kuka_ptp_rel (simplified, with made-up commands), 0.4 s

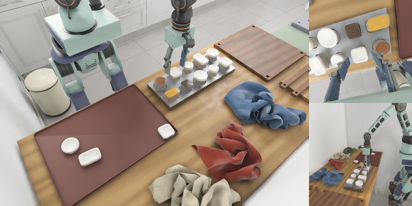R joints -46 29 -19 113 14 40 20, 414 226 96, 0 0 -100, -3 -100 0, 70. Torso joints 399. Base. Camera 868 -256 669, -48 40 -78, 62 79 2

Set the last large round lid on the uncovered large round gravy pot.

PTP_REL {A1 9.41, A2 -5.29, A3 -1.45, A4 6.52, A5 -1.37, A6 -1.38, A7 -10.65}
